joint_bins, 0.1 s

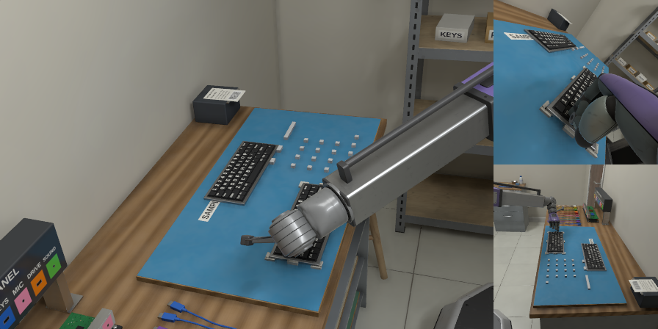R joints -28 75 303 -41 -104 129, 718 204 35, 3 -22 -97, -16 -96 22, 0, tips 22 45 80, 18 49 119, 6 36 87, -8 31 78, -19 32 71. Torso joints 706. Base. Camera 735 1167 872, 5 -84 -54, -100 -1 -8

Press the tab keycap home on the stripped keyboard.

129 129 124 127 128 127 0 128 128 128 128 128 128 128 128 128 128 128 128 128 128 128 128 128 128 128
